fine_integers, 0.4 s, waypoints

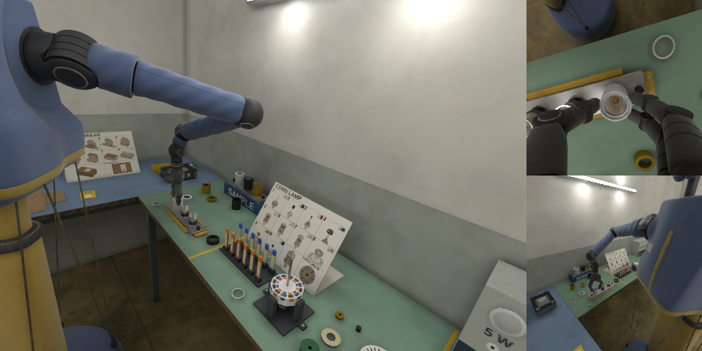R 448 -447 79, 0 -1 -100, 96 28 0, 43, tips 0 -33 176, 15 33 178, -15 32 178. Base. Camera -833 -720 730, 93 -12 -36, -9 -99 10
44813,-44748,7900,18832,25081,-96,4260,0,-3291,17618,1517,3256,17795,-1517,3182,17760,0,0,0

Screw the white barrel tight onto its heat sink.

44743,-44691,7705,23218,21117,-98,2778,0,-1214,16987,1517,1620,17386,-1517,1608,17350,3,4,-1
